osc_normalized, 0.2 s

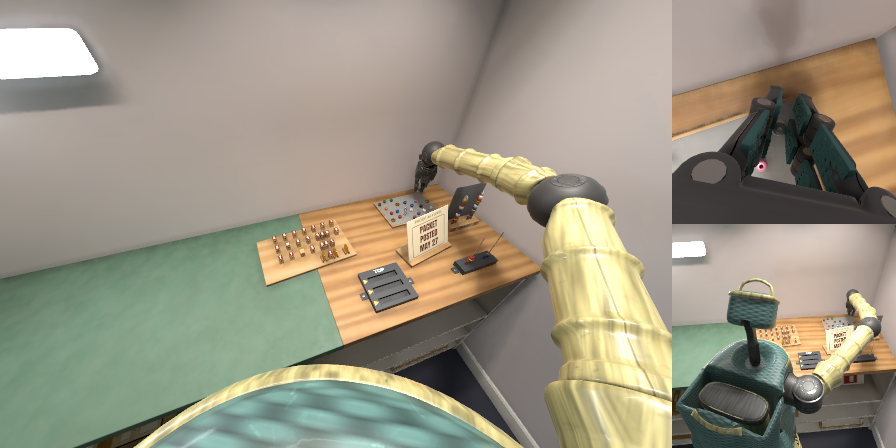R 1098 -260 68, 41 -4 -91, -10 -99 0, 15. Base. Camera 133 11 669, 72 10 -68, 14 -99 0

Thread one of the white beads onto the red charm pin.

[-0.001, 0.004, 0.273, 0.000, 0.000, 0.000, 0.78, 0.000, 0.000, 0.000]
